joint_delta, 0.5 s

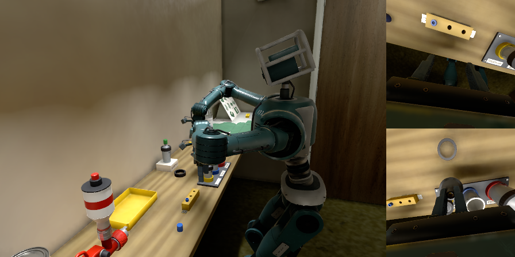R joints 111 16 -108 100 100 -74 80, 444 -14 162, 15 0 -99, 0 -100 0, 15. L joints 103 57 -102 131 -85 84 -108, 339 201 132, 0 0 -100, 0 -100 0, 67. Torso joints 397. Base. Camera 66 1090 606, 32 -91 -28, -95 -32 -5

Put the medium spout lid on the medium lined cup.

R561615493710503504586492 L501500500500501501500500 B500500500
